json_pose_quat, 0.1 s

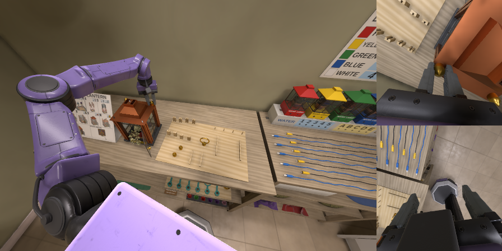R 462 -480 400, 0 0 -100, -71 -71 0, 94. L 537 472 226, 0 0 -100, -59 80 0, 23. Base. Head 26 50. Camera 119 33 693, 58 28 -77, 44 -90 0
{"right": {"position": [0.462, -0.480, 0.400], "rotation": [0.001, 0.924, -0.383, 0.002], "gripper": 0.094}, "left": {"position": [0.537, 0.472, 0.226], "rotation": [0.000, -0.313, 0.950, -0.002], "gripper": 0.023}, "base": [0.000, 0.000, 0.000], "head": [0.455, 0.873]}

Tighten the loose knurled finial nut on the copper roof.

{"right": {"position": [0.462, -0.479, 0.400]}, "left": {"rotation": [0.000, -0.329, 0.944, -0.002], "gripper": 0.038}}
